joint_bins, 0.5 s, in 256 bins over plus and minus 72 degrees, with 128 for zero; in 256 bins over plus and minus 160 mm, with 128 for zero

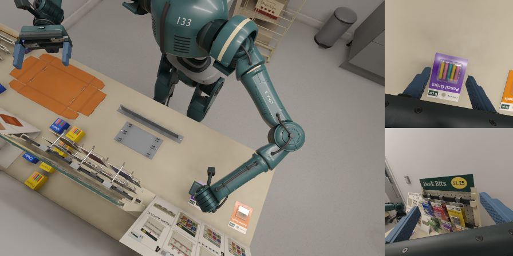R joints 82 76 -82 127 33 -1 -125, 483 -149 411, 65 76 1, 76 -65 1, 110. L joints 63 68 -83 85 88 -84 29, 399 432 53, -23 -4 -97, -21 98 1, 66. Torso joints 437. Base. Camera 542 391 878, -36 -19 -91, -63 77 9

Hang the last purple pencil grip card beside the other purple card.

128 128 128 128 128 128 128 255 122 123 127 120 126 135 126 134 128 128 128 128
